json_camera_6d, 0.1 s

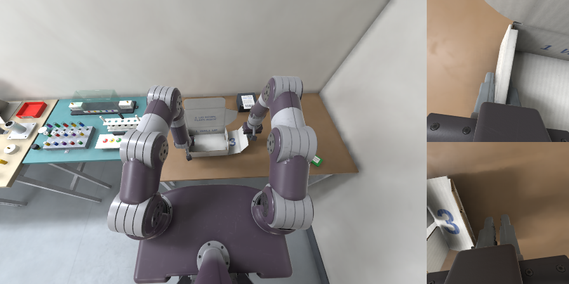R 207 -27 925, 0 50 86, 100 -5 3, 11. L -152 -1 950, -4 1 100, 100 -7 4, 14. Base. Camera 850, 0 -49 -87
{"right": {"position": [0.207, -0.027, 0.925], "rotation": [-0.063, -0.862, 0.504, 0.998, -0.054, 0.033], "gripper": 0.011}, "left": {"position": [-0.152, -0.001, 0.950], "rotation": [-0.069, -0.998, 0.006, 0.997, -0.069, 0.039], "gripper": 0.014}, "base": [0.000, 0.000, 0.000]}

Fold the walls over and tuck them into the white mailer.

{"right": {"position": [0.173, -0.029, 0.915], "rotation": [-0.069, -0.864, 0.499, 0.998, -0.059, 0.036], "gripper": 0.014}, "left": {"position": [-0.152, 0.003, 0.956], "rotation": [-0.071, -0.997, -0.013, 0.997, -0.071, 0.038], "gripper": 0.010}, "base": [0.000, 0.000, 0.000]}
